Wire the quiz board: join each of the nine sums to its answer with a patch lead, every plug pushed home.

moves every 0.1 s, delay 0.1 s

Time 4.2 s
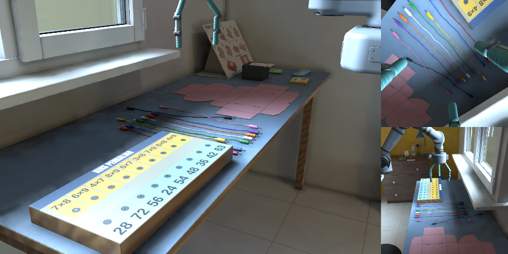C520 R499539529499600500453499412128e548436512

hold
R500502500
R500509500e500509500
R500517500e500518500
R500523500e500522500
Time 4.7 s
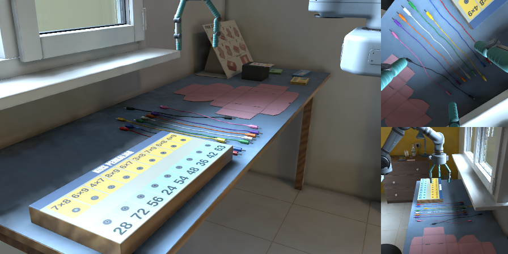C520 R499542529499600500453499412128e548437512

R499526500e498522501
R500524500e498521501
R500519500e500519500
R500518500e501519500
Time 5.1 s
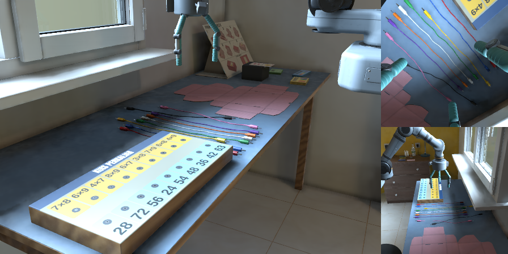C520 R499552529500600500453499412128e547447512

R500519500e501520500
R500519500e501520500
R500514500e503518499
Re502510499
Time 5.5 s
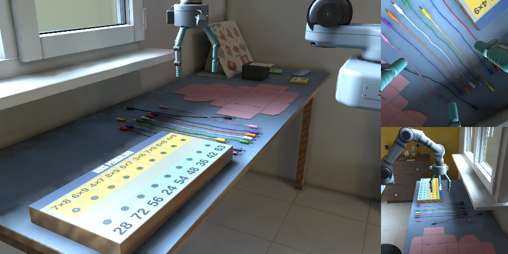C520 R499561529499600500453499412128e548456512

hold
hold
hold
hold
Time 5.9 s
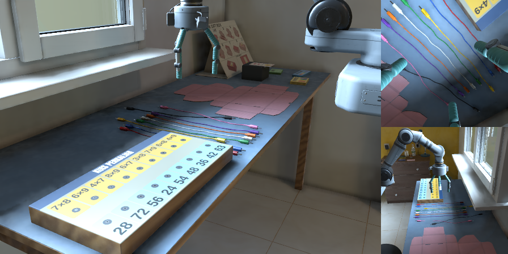C520 R499561529499600500453499412128e548458512

R506506496499499500460
R512513492498495499460
R517517489493485498460
R519520488488476496460
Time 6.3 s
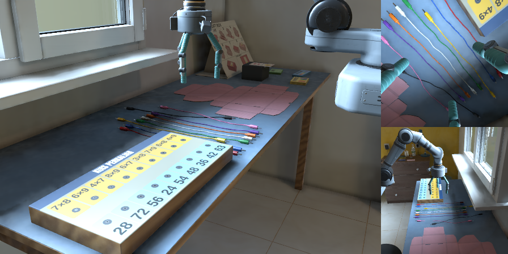C520 R503565526501600497459498409119e549458512

R518520489485469495460
R516518489483465495460
R515517489482465495460
R515518489482465495460
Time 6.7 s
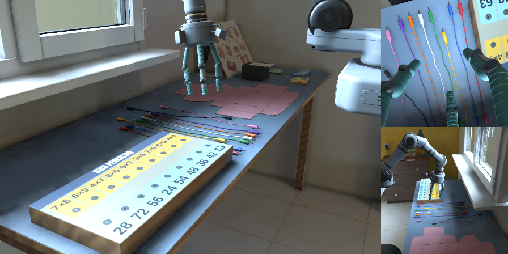C520 R510573522514596478504477403084e545464520

R515518490483464495460
R515518489483464495460
R515518489483464495463
R516519489483465495500
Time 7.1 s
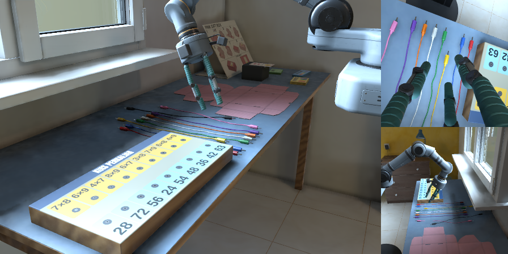C520 R517581517537587468549452427048e534478525

R517521488486470496500
R518523487489476497500
R516519490494486498500
R512514493
